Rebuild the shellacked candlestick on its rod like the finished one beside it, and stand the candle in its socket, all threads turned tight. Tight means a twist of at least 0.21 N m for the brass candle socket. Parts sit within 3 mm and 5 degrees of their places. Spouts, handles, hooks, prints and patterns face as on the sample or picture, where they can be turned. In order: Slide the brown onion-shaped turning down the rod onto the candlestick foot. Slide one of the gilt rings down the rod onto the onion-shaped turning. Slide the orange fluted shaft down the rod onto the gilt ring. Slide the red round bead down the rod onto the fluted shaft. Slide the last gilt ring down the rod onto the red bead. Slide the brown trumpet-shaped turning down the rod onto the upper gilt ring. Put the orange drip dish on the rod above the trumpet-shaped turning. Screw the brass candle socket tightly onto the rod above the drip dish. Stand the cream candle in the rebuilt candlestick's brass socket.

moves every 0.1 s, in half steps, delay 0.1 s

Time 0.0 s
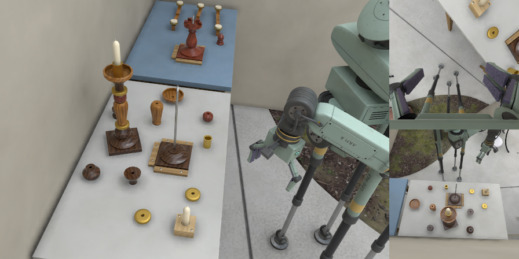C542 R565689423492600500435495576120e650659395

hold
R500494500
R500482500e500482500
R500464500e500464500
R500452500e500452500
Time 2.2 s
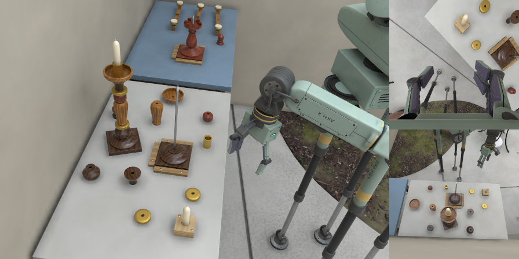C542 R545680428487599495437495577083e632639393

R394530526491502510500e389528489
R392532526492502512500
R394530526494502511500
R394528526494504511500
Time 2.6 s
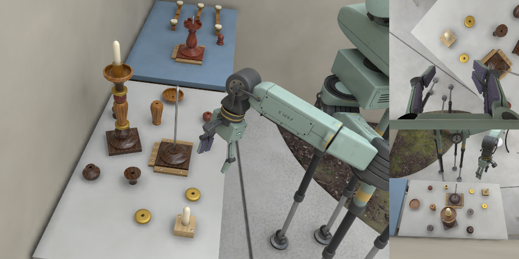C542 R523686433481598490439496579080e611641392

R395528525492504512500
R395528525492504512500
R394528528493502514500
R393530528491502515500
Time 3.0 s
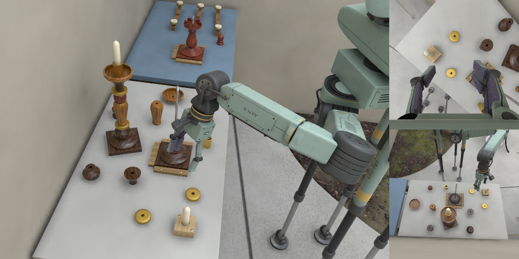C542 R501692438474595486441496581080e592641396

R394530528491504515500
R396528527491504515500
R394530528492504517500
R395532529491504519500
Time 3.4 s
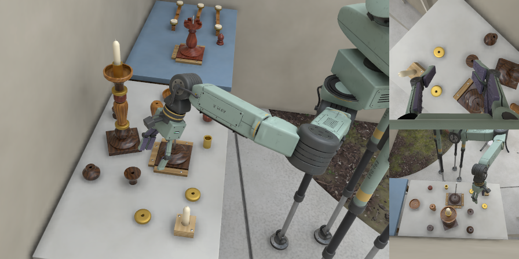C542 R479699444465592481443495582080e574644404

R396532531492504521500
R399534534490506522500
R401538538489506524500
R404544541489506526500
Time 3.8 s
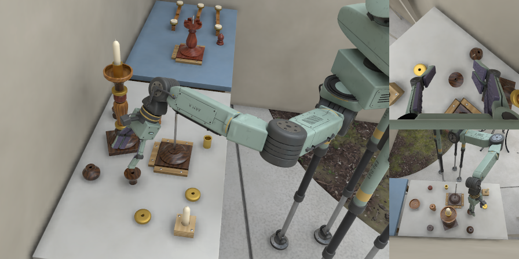C542 R457705450453585476446494584080e560649413

R413550541488506529500
R424554541487506531500
R442554538488506529500
R462550529491506525500e477532523
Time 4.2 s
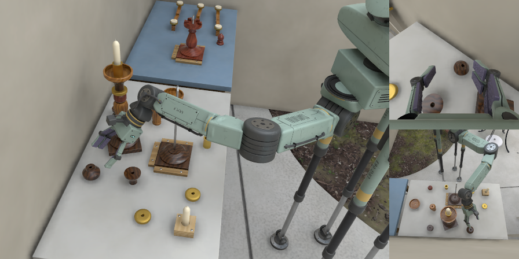C542 R439715459437572472451491587080e549657423

R480536515494504518500e489518511
R489526509498502510500
R494514502500502504500
R497508499
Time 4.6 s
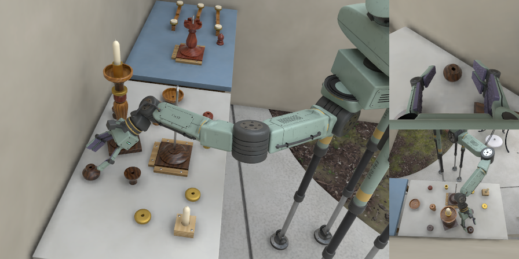C542 R434723463428563470454489588080e546662426

hold
hold
hold
R497510497
R491522495
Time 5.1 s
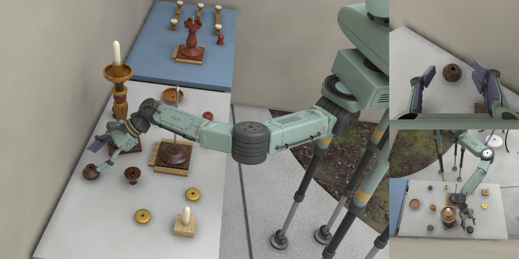C542 R433724463427562471455489589080e546663426

R485536491
R481544491
R481544491
R484534494
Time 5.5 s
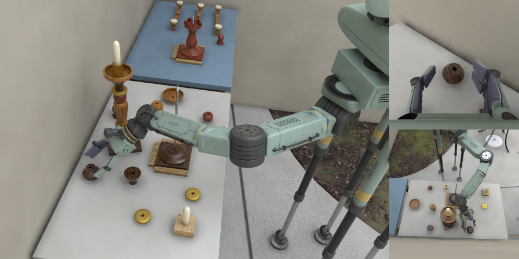C542 R430731461427562471455489589080e545668427

R491524493
R494516496
R497508499
hold
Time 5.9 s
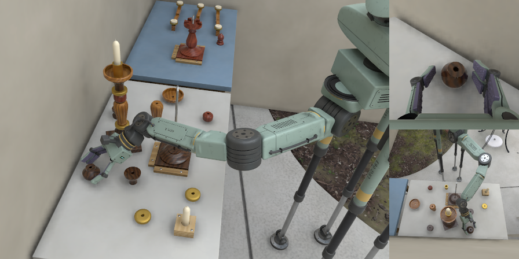C542 R428737460427562471455489589080e544672429

hold
R500500500500500500468
hold
hold
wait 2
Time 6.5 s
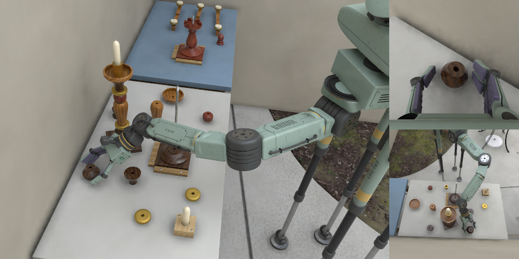C542 R428737460427562471455489589078e544672429

hold
hold
hold
hold
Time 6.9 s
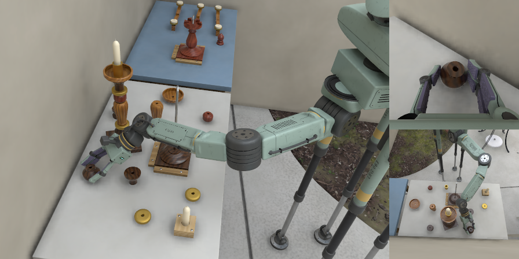C542 R428737460427562471455489589058e544672429

hold
hold
hold
hold
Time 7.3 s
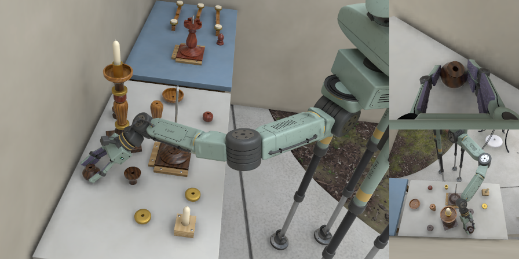C542 R428737460427562471455489589057e544672429

hold
R500484500
R500466496
R505438487e514458483
R512418477500502500500e523444473
R521400474e530436468
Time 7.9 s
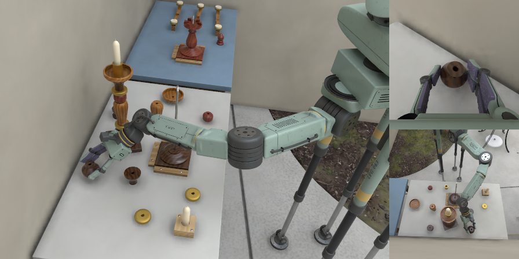C542 R428730459427562471455489589057e545668427

R528392473500504500500e537432465
R534392479
R540392483500502500500
R547394493500502500500
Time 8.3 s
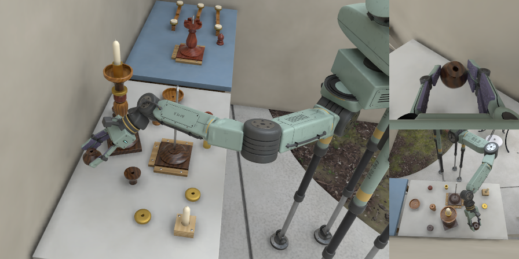C542 R434709454426562473457489590057e552654420

R552394500e544460470
R558398508500502500500e540472472
R561402515e535484474
R564404523500502500500e526494478
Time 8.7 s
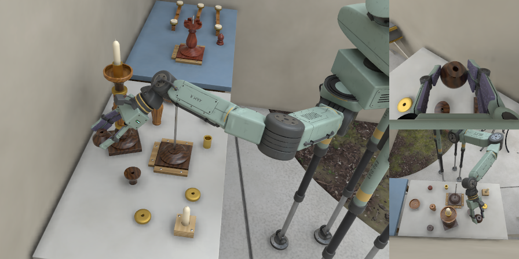C542 R445687453426562474459489590057e562645414

R567408530e520494485
R568416536e511496491
R570420542e506494498
R574428547e504484505
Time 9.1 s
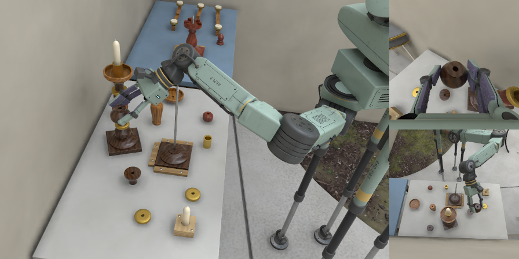C542 R459668459425561475460489591057e567643410

R579432553499500498500e495492509
R582440559e491488515
R581452563
R584466564
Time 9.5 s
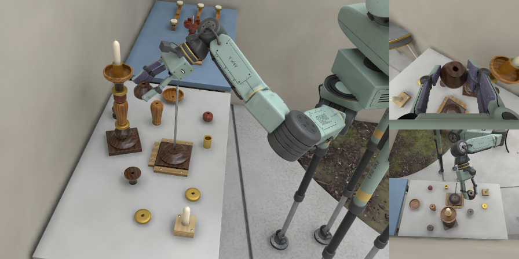C542 R475653470425561475461489591057e566641411

R585482566
R574504557
R557520543
R537526526502500499500
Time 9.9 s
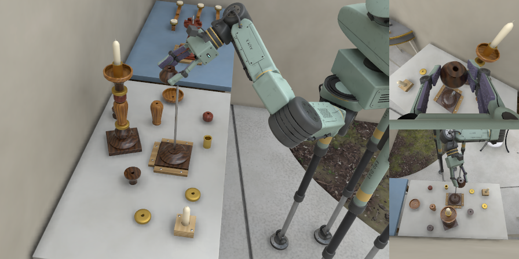C542 R492649483425561475460490591057e566634415

R518524512
R506516504
hold
hold
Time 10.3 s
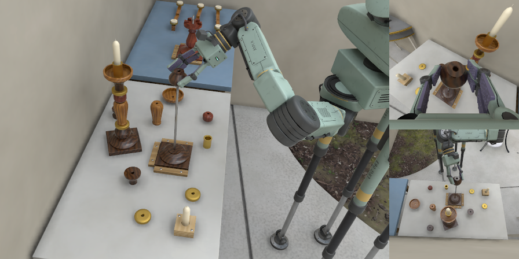C542 R497654486425561475460489591057e565634416

hold
R500508500
R500516500
R500520500
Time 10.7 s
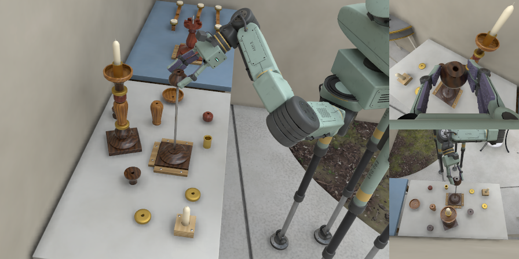C542 R497655486425562475460489591057e565635416

R500524500
R500534500
R500552500
R500574500
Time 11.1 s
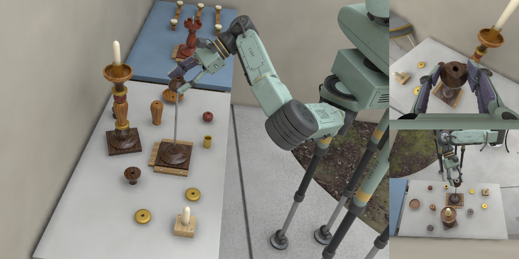C542 R497661486425562475460489591057e565637415

R501592502
R501602502
R501606502
R501606502
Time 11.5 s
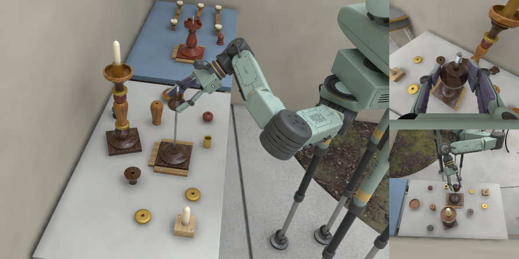C542 R497681486425561475460489591057e563643414

R501604502
R500604500
R500606500
R501604502
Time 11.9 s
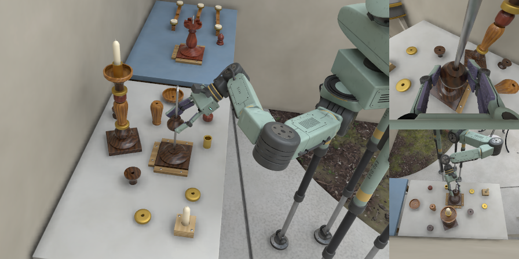C542 R497703486425561475460489591057e559653413

R503596501
R503580501
R500562500
R500540500
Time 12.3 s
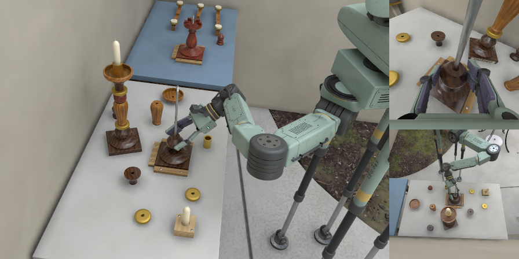C542 R497722486425561475460489591057e555663414

R500524500
hold
R501502502
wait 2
R500502500500500500521
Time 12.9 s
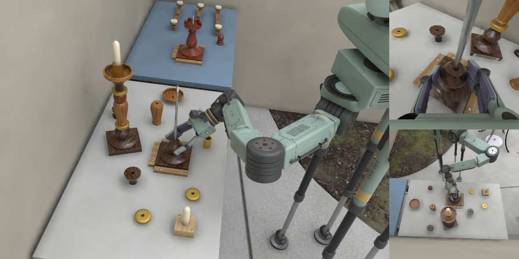C542 R497726486425561475460489591057e554667415

hold
hold
R500498500
hold
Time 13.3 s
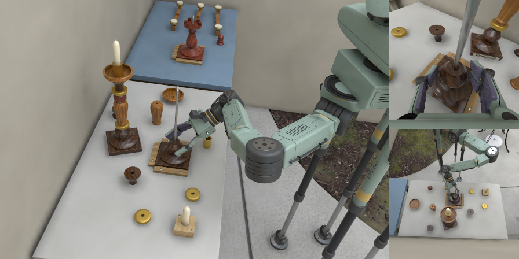C542 R497726486425561475460489591072e554667415

hold
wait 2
R512500503
R527498506e497494503
R549490507503494497500e492466517
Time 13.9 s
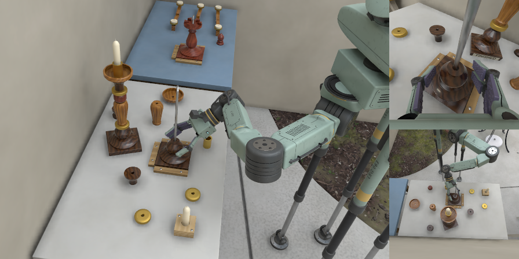C542 R498726487425561475460489591078e554667415

R565476500503486492500e492434521
R571462478506478489500e510430504
R568456450508472488500e536450476
R550462422509468490500
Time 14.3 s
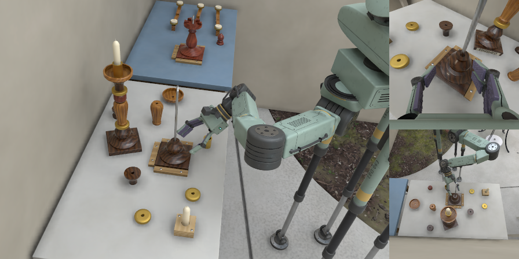C542 R510722486430565471452488587078e554656417

R530474407508466492494
R514490401505464496500e565476453
R509504403503462501500e555460470
R504516413498464505500
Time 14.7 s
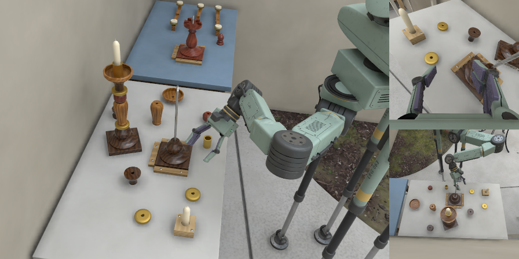C542 R518716468442571459433487573074e567652406

R503524425496466506500
R501530441495472504500
R501530456497478503500
R499524472499484503500
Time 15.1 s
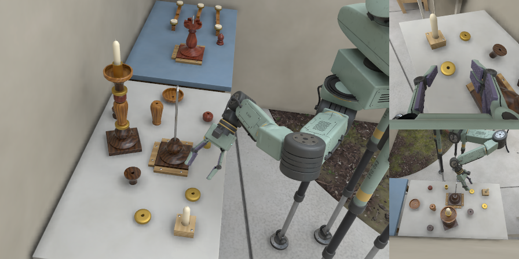C542 R518721452451568445418485555072e572650403

R499518483498490501500
R499510494
hold
hold
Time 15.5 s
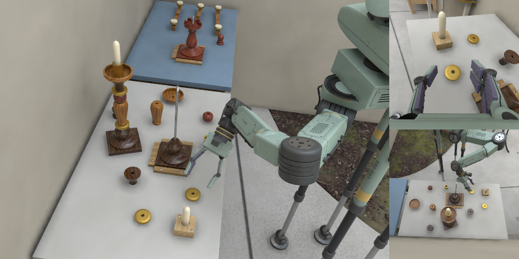C542 R518725448455567441414485548072e571653403

hold
R497510497
R493522494
R491536489
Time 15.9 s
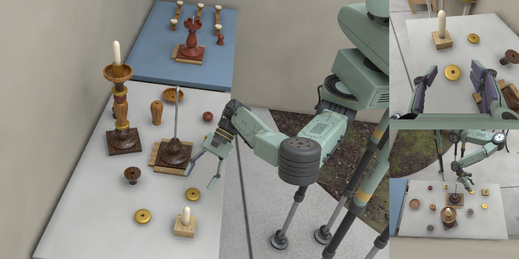C542 R518726447455567441414485548072e571654403

R489544485
R489542485
R490534487
R492524492
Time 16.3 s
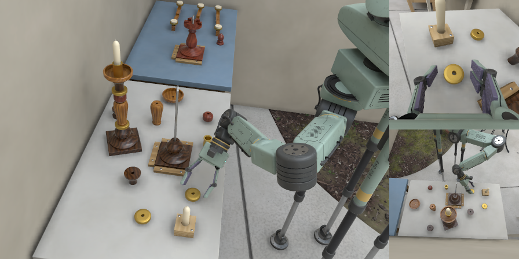C542 R516734444455567441414485548072e571658402

R496516495
hold
R499502498
hold
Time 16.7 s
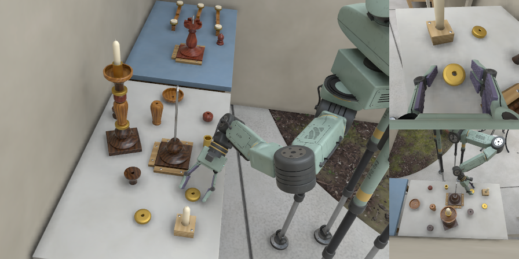C542 R515737444455567441414485548072e570660402

R500500500500500500468
hold
hold
hold
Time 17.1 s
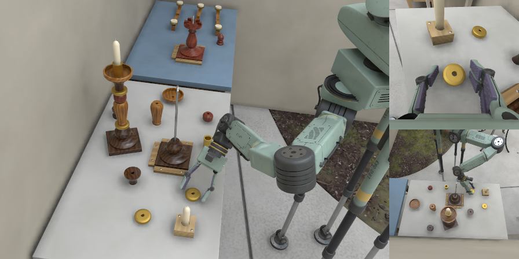C542 R515737443455567441414485548064e570660402

hold
hold
hold
hold
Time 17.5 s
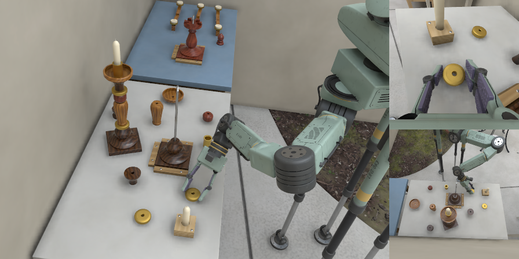C542 R515737444455567441414485548049e570660402

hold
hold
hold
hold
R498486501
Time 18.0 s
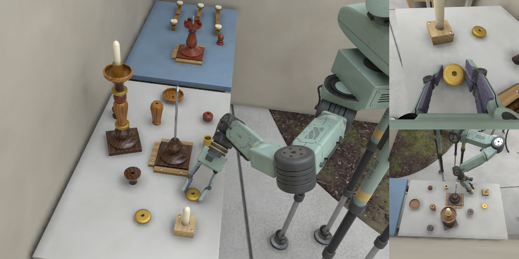C542 R515737444455567441414485548049e570660402

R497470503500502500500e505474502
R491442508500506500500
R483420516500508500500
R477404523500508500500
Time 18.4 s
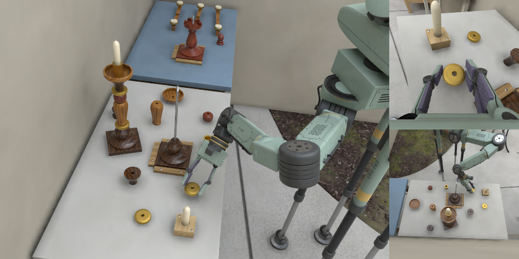C542 R513729445453567442415485551050e572655402

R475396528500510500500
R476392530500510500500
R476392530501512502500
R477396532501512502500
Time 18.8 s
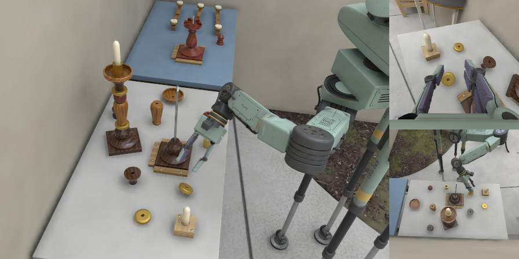C542 R509707451450567446419485557041e575644404

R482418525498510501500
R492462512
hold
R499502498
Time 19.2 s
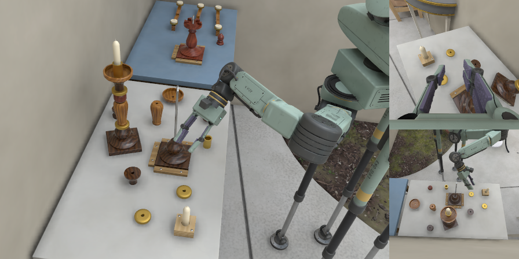C542 R506693455446567449422485561040e577637406

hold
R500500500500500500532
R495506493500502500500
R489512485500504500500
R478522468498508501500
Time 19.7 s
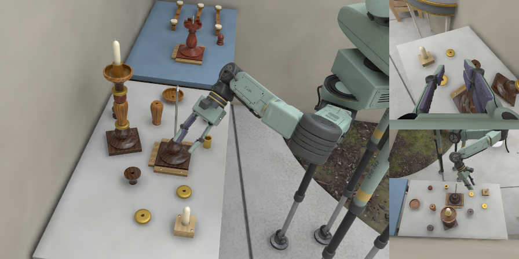C542 R505694454446567449423485562045e577638405

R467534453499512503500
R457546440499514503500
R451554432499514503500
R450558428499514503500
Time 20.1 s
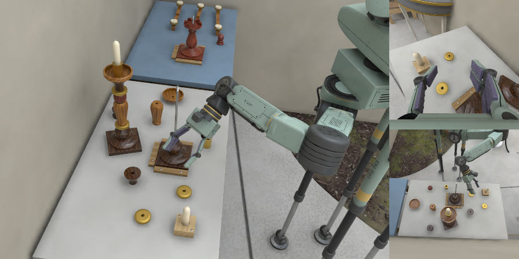C542 R499701445442566452427485567072e582643400

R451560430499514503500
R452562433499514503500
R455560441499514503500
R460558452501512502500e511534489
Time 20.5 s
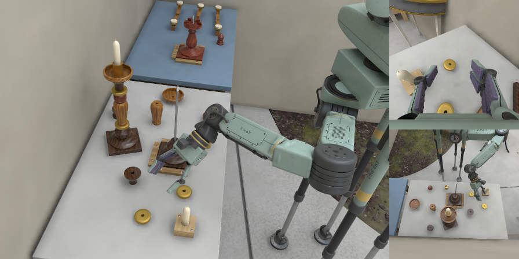C542 R489713431437565457434484574072e588652394

R470550465500508500500
R481536480
R486526488501504502500
R493514494501502502500
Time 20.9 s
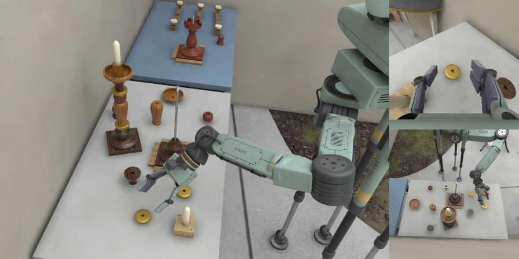C542 R482723423434565461439485578072e589658392

R499504498
hold
hold
R495510498
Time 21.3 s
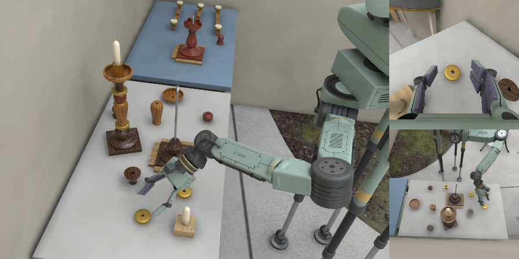C542 R481725422434564462440484578072e590659392

R491522495
R486536493
R483542490
R483542492
